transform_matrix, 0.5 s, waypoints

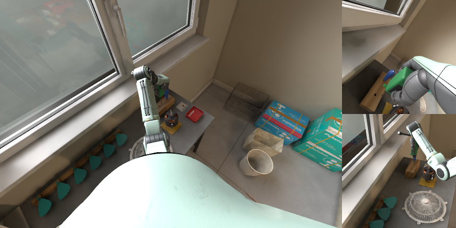R 749 -24 256, 1 0 -100, 66 -75 1, 35, tips 20 29 149, 32 83 150, 9 83 150, -13 51 67. Base. Head -8 56. Camera 102 -9 934, 55 -7 -83, -13 -99 0
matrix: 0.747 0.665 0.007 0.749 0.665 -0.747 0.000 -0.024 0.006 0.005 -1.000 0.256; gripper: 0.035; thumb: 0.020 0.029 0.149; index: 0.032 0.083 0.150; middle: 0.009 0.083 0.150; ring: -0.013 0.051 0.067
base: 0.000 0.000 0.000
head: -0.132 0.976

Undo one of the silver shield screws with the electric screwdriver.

matrix: 0.748 0.664 0.003 0.687 0.664 -0.748 0.001 -0.079 0.003 0.001 -1.000 0.283; gripper: 0.021; thumb: 0.024 0.067 0.135; index: 0.029 0.062 0.144; middle: 0.007 0.064 0.143
head: -0.134 0.977
